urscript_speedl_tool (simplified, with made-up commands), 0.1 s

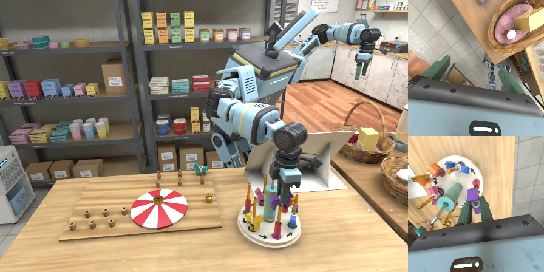R 231 530 651, -1 100 0, 9 0 -100, 18. L 861 347 1450, 0 100 0, -69 0 -72, 110. Base. Camera 727, -1 44 90, 100 2 0

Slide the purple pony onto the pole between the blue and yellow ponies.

right: speedl(in_tool([0.003, 0.003, 0.025, 0.00, 0.00, 0.00]), a=5)
right: rq_move(255)
left: speedl(in_tool([0.000, 0.000, 0.000, 0.00, 0.00, 0.00]), a=5)
left: rq_move(0)
set_base([0.000, 0.000, 0.00])
